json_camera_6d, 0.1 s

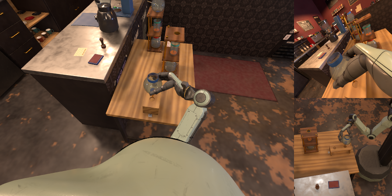R 36 -73 671, -90 15 41, 12 -81 57, 97, tips 19 -2 150, 27 116 152, 5 113 150, -16 113 145. Camera 735, 0 -57 -82
{"arm": {"position": [0.036, -0.073, 0.671], "rotation": [-0.422, -0.559, -0.714, 0.121, -0.815, 0.567], "gripper": 0.097, "thumb": [0.019, -0.002, 0.150], "index": [0.027, 0.116, 0.152], "middle": [0.005, 0.113, 0.150], "ring": [-0.016, 0.113, 0.145]}}

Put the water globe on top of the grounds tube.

{"arm": {"position": [0.038, -0.084, 0.665], "rotation": [-0.412, -0.573, -0.709, 0.156, -0.810, 0.565], "gripper": 0.083, "thumb": [0.019, 0.012, 0.153], "index": [0.027, 0.111, 0.153], "middle": [0.006, 0.104, 0.149], "ring": [-0.016, 0.113, 0.146]}}
